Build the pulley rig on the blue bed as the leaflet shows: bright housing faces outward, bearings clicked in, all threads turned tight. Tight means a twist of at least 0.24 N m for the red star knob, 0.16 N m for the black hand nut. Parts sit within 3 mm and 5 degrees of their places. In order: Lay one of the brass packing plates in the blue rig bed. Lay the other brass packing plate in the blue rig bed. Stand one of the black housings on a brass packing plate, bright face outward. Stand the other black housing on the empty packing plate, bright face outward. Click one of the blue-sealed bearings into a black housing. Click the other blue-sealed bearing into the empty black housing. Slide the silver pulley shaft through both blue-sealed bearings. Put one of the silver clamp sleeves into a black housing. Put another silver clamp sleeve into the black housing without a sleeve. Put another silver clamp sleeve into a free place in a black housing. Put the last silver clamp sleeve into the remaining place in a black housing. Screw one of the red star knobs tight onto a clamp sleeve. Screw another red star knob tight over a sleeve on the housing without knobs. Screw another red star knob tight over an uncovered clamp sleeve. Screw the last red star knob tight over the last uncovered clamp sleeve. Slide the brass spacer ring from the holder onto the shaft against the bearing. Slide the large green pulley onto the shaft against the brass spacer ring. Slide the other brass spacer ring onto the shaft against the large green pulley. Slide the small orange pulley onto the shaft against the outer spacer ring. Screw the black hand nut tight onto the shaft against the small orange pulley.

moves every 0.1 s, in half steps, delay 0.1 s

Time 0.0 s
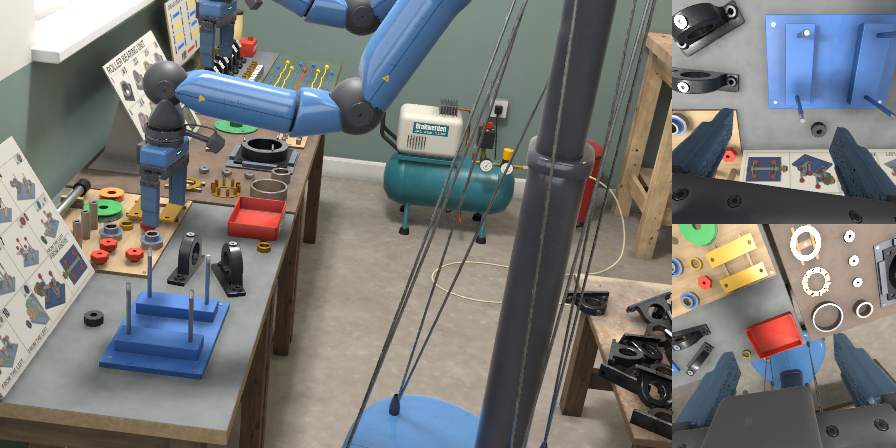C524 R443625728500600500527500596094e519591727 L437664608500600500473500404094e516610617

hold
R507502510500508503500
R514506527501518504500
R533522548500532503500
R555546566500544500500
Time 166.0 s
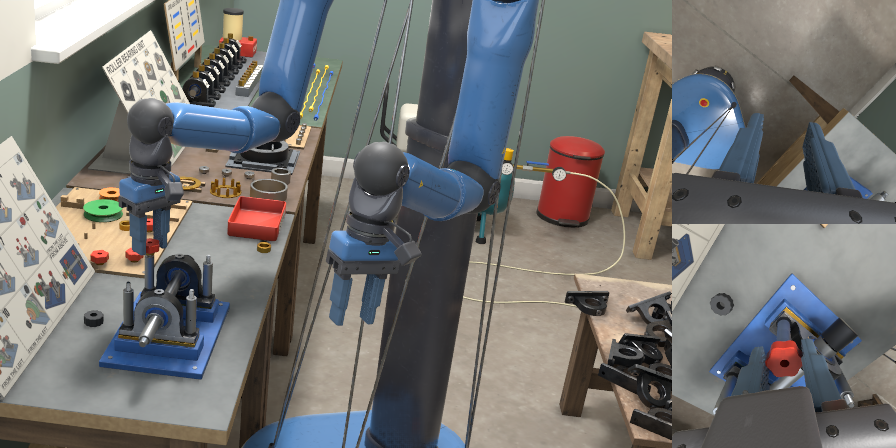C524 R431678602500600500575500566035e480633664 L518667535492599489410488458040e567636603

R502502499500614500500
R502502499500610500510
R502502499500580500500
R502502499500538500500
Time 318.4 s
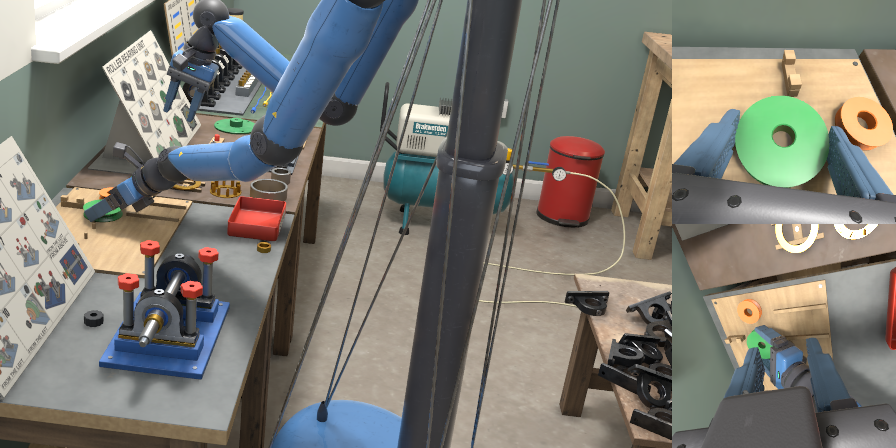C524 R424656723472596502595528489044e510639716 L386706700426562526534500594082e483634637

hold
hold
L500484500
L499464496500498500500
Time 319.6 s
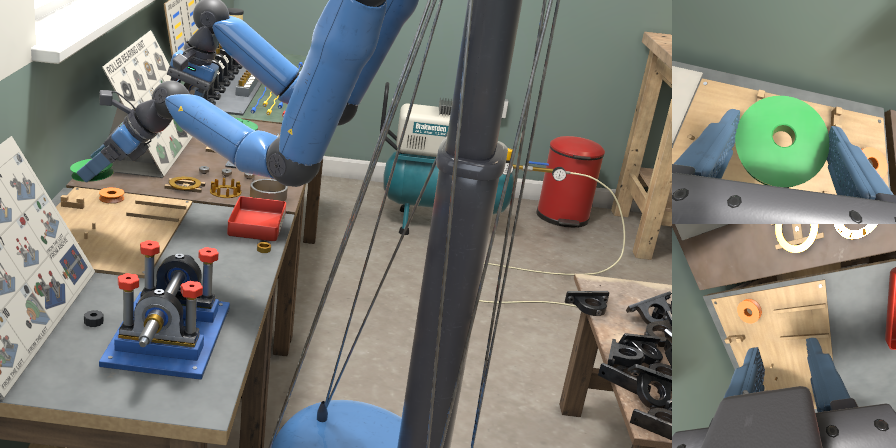C524 R424656723472596502595528489044e510639716 L387672674431572502500498600082e491640626

L523460375507452465500
L527468374511454465500
L531478373514454465500
L534484374517456465500
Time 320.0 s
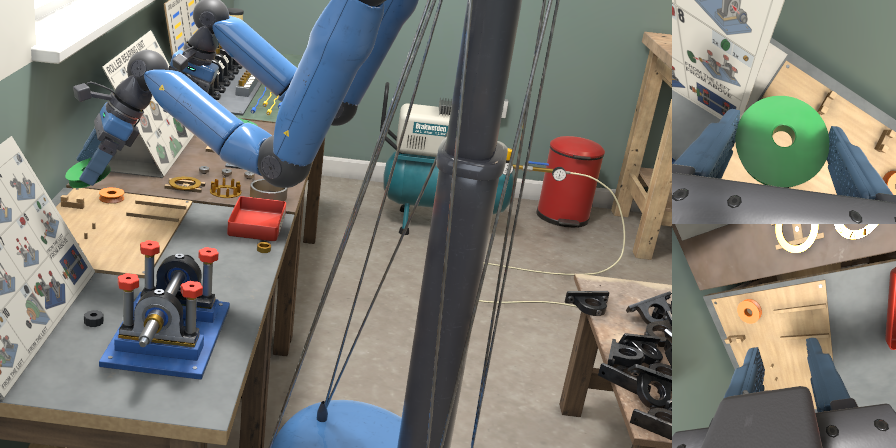C524 R424656723472596502595528489044e510639716 L392664647455588487465496594082e487639623

L538490376520460466500
L538494379524462468500
L532498378530464476500
L525502378533466484500
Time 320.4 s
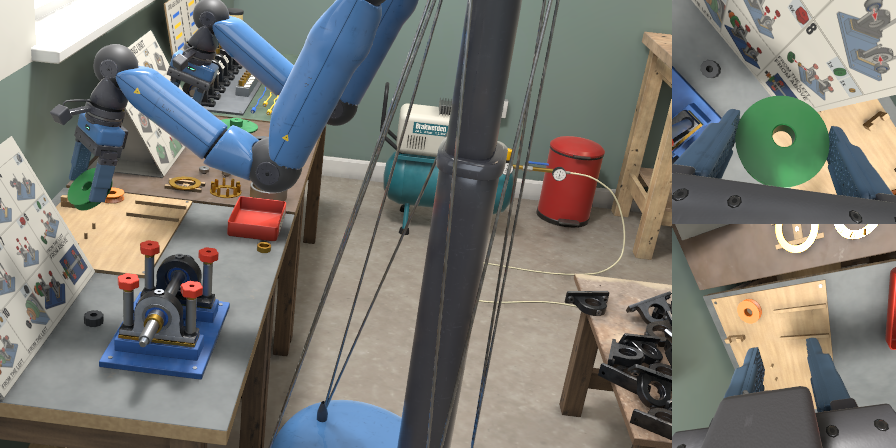C524 R424656723472596502595528489044e510639716 L400662620481598494438493578082e483639615

L519506380535468490500
L517508381535470494500
L522514385538474497500
L526518387538476497500
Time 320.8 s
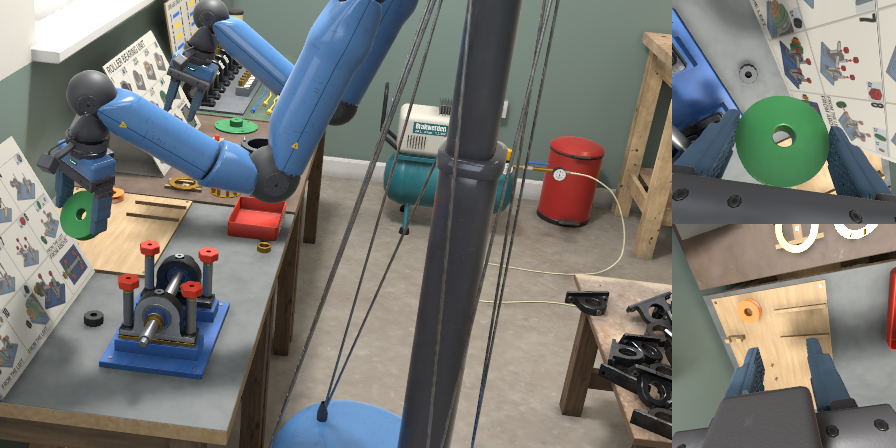C524 R424656723472596502595528489044e510639716 L404664594487597518421478558082e483639603

L533522389537478500500
L540524392537482503500
L545528395538486505500
L550530399536488506500
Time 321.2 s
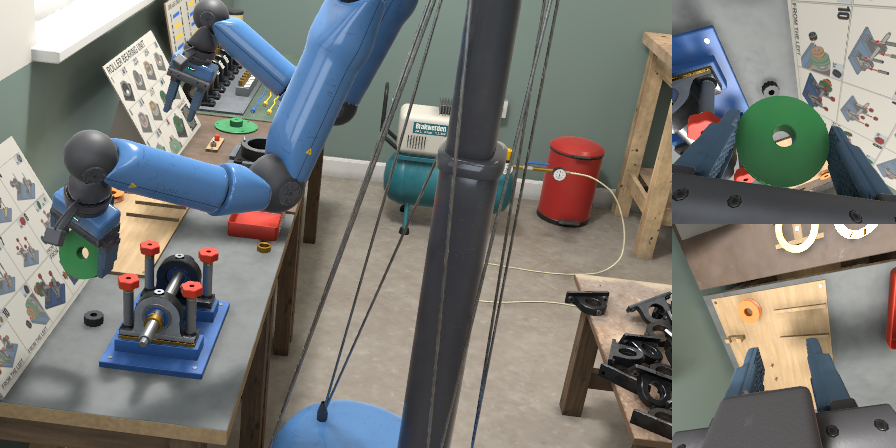C524 R424656723472596502595528489044e510639716 L412670569481588544414464536082e485638591

L555534403536490508500
L558536406535492511500
L567540412525488507500
L573548420513484501500
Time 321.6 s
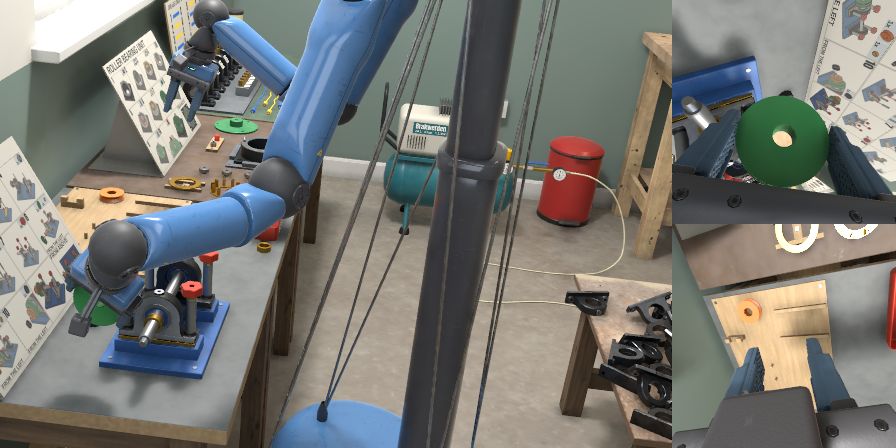C524 R424656723472596502595528489044e510639716 L424678547471571565415450517082e487634576

L568558441506486498500
L558560468502490499500
L538542497
L519522516
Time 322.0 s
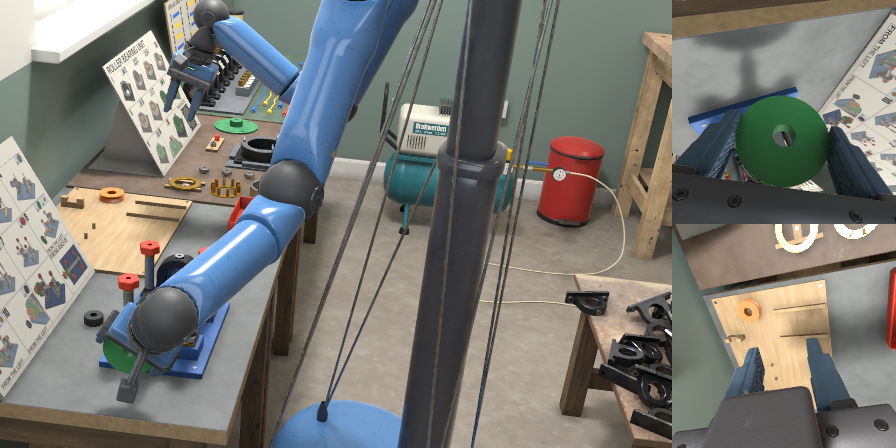C524 R424655723472596503595528490044e510639716 L438690536465567565414449507082e492631568

L505506514
L500500507
hold
hold
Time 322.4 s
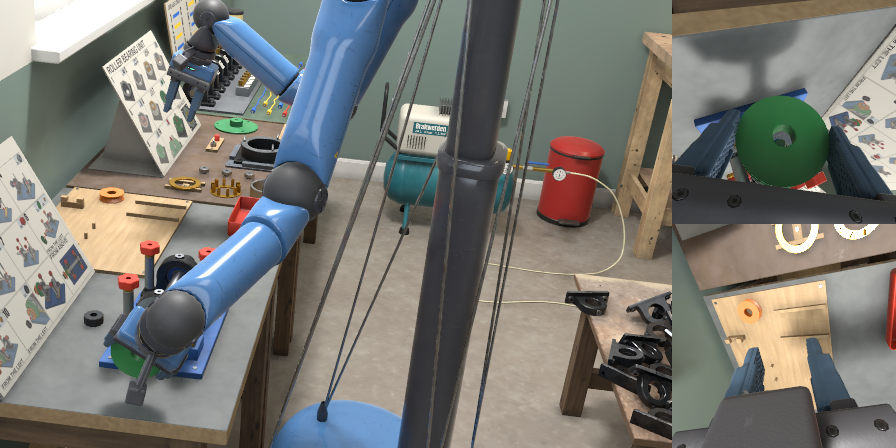C524 R424656723472596502595528489044e510639716 L439692539466568565414450507082e494633570

hold
L501498504
L501498509500498500500
L503498510
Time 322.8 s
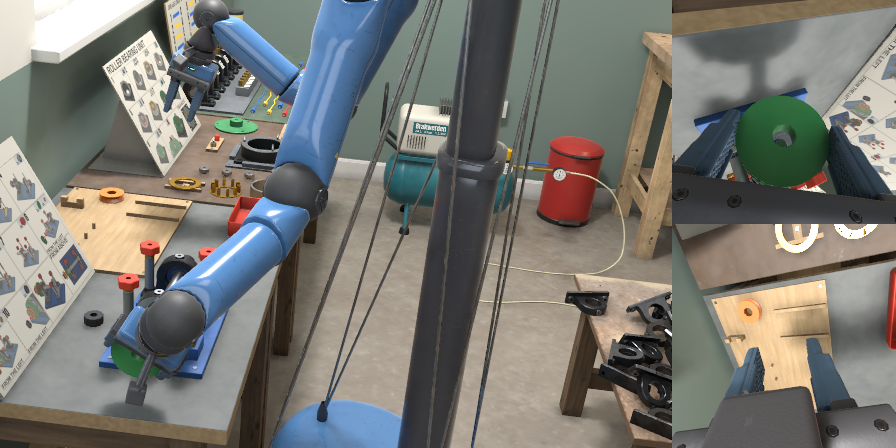C524 R424655723472596503595528490044e510639716 L439692539466568565414450507082e494633571

L501498512500500500500
L501500512
L501500512
L501498512
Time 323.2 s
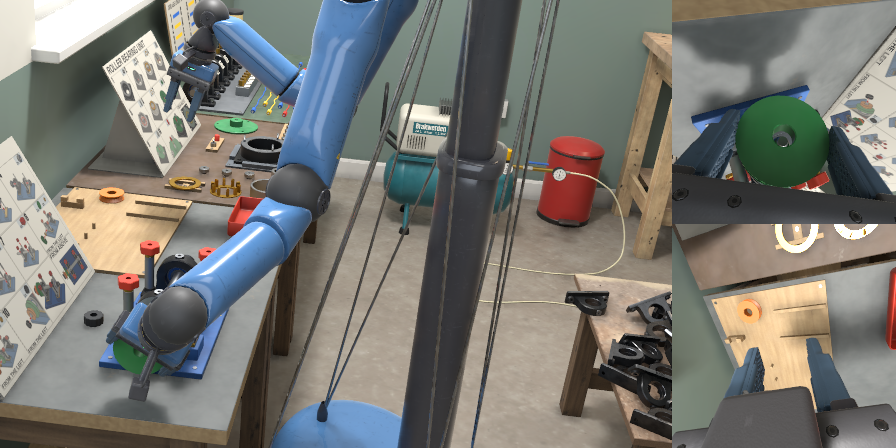C524 R424656723472596503595528489044e510639716 L439692542465568564414450507082e495634573

L501498512
L501498512
L503498510
L503498510
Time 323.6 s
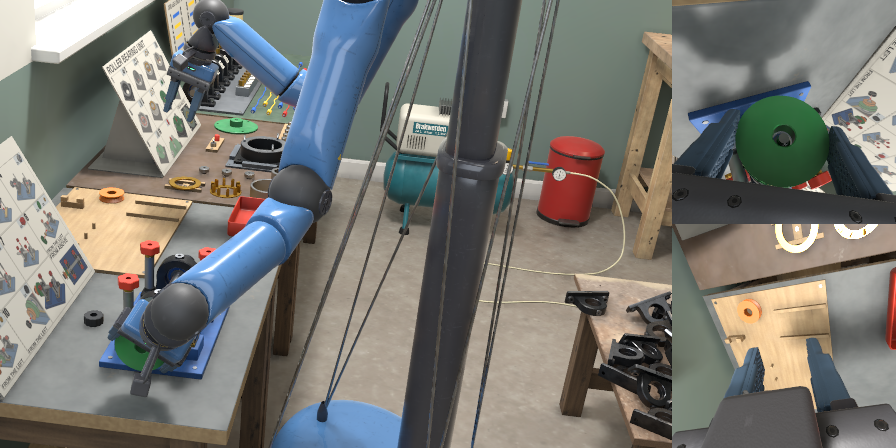C524 R424656723472596503595528489044e510639716 L439692544465568564414450507082e496636576

L501498509
hold
L502498503
hold
hold
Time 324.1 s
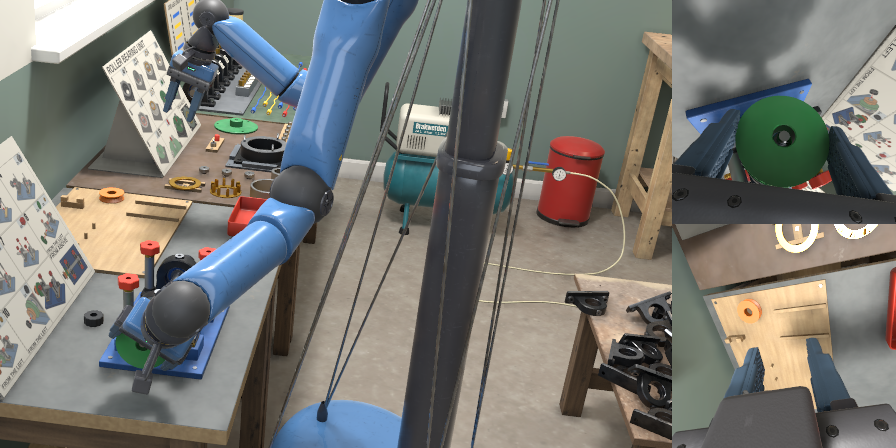C524 R424656723472596503595528490044e510639716 L439692545465568564414450507082e496636577

L503498518
L506498535
L506498545
L506498545
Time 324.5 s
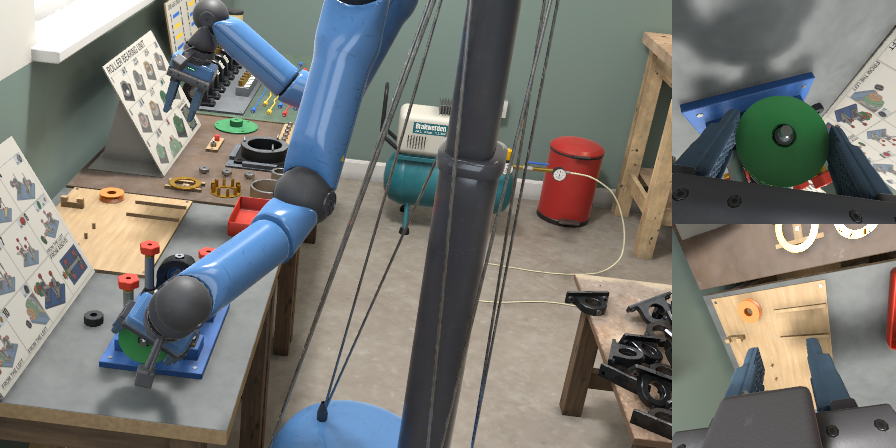C524 R424656723472596503595528489044e510639716 L440692550465568564414450507082e498638581

L506498532
L505498516500500500511
L502500506
hold
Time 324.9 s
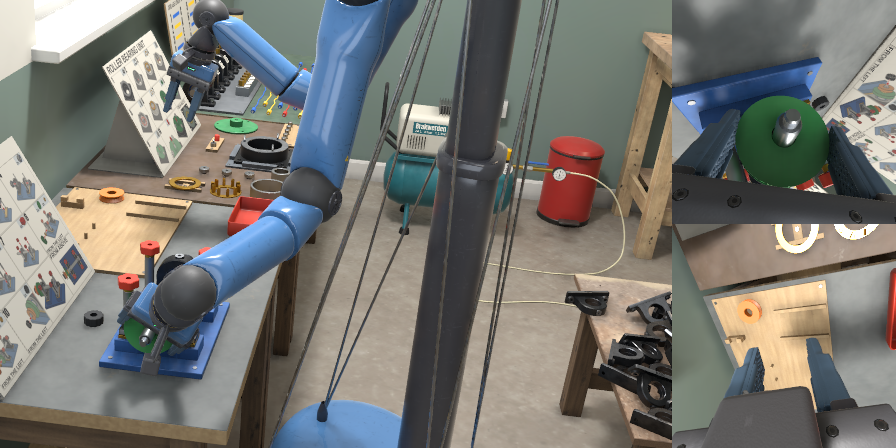C524 R424656723472596503595528489044e510639716 L440692556465569564414450507082e500640587

hold
hold
L500498500
hold
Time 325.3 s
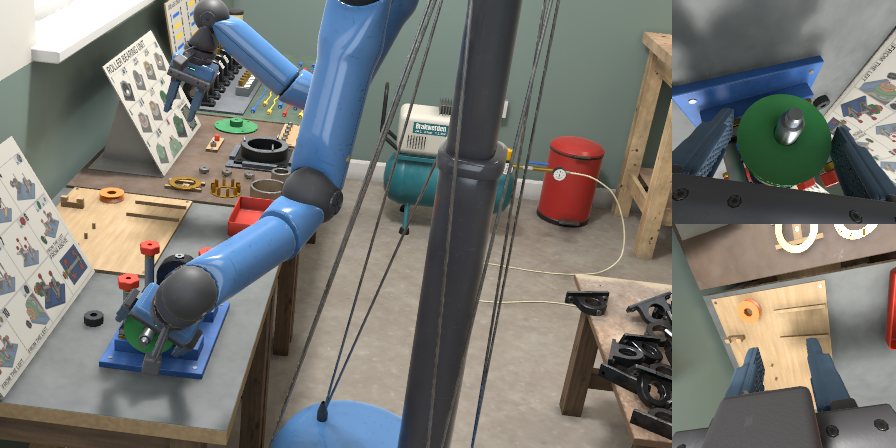C524 R424655723472596502595528489044e510639716 L441692557465568564414450507093e500640587

hold
hold
hold
L506490491
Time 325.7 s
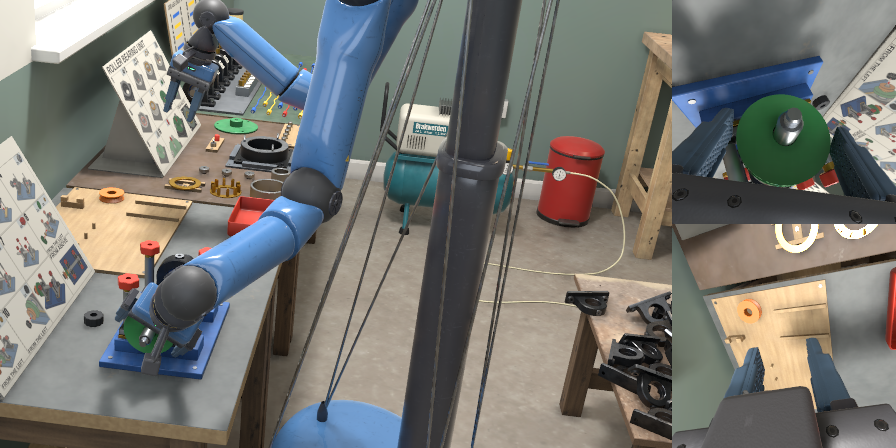C524 R424656723472596503595528490044e510639716 L440692556465568564414450507093e500640587

L510476476500496497500
L504454445495478486500
L494436428492460476500
L485420459494446472500
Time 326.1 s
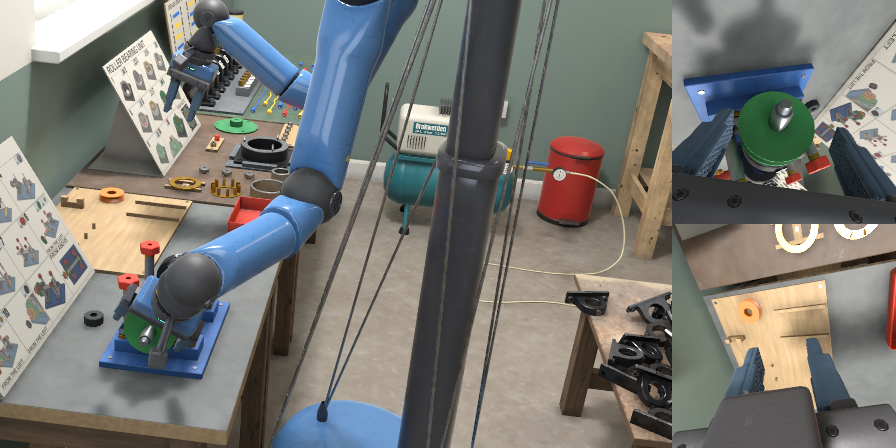C524 R424656723472596502595528489044e510639716 L441684548463573558410456498093e500640585

L478414511498438474500
L475426568507442475500
L476440606515448477500
L482456625522456476500
